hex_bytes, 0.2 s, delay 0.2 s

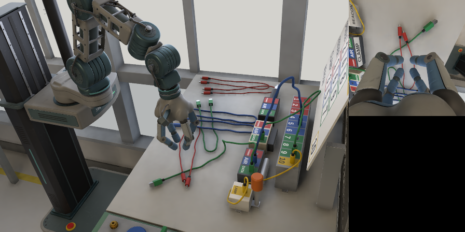R -64 686 809, 7 99 -9, -53 11 84, 29, tips 0 -24 158, 24 0 157, 0 24 157, -24 0 158. Base. Camera 1634, -7 59 81, 99 12 0

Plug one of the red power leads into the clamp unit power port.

87A721958731823802D23800800800800800800800800800800800800800800800
